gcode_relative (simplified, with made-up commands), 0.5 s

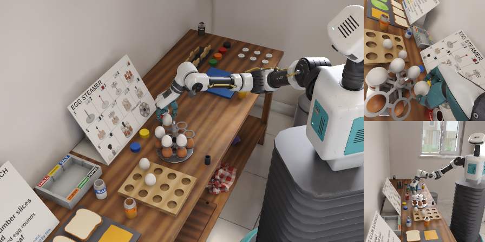R 488 -442 139, -2 0 -100, 99 11 -3, 22, tips 15 22 124, 15 72 125, 6 45 63, -10 43 56, -22 42 51. Base. Camera 684 818 1268, -15 -73 -67, -98 21 -1

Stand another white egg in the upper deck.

G91 G1 X0.9 Y0.1 Z-19.4 A-0.1 B0.3 C0.0 S7.7
M100 (thumb) -0.7 -10.9 2.0
M100 (index) -0.9 10.8 2.0
